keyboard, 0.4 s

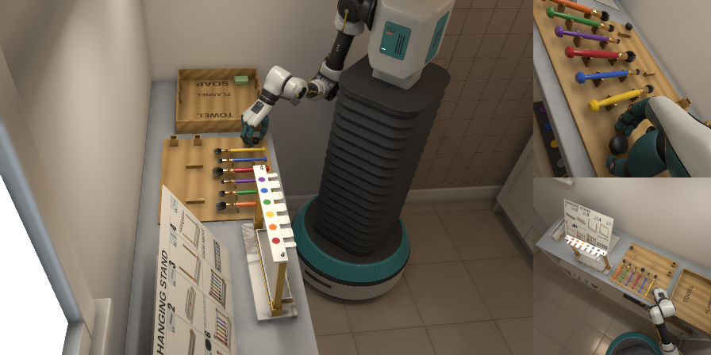R 18 991 1264, 0 100 0, -74 0 -67, 35, tips 15 22 125, 24 72 125, 6 72 125, -10 40 66, -21 39 60. Base. Camera 1016, 4 68 73, 100 -6 0

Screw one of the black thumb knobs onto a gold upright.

> w1 x3 thumb 0 4 -1
